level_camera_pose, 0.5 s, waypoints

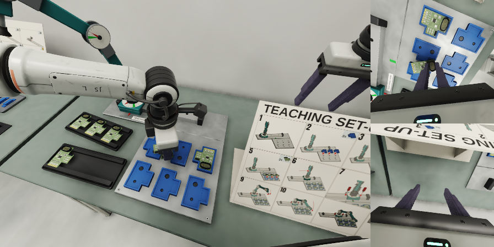R 373 304 345, 6 98 19, -96 0 28, 78. L -58 439 262, -5 100 5, 21 6 -98, 20. Base. Head -7 49. Camera 504, 0 75 66, 100 0 0
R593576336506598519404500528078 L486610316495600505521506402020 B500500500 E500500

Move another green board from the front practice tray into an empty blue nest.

R593576336506598520404500528078 L495612316495600507473505404000
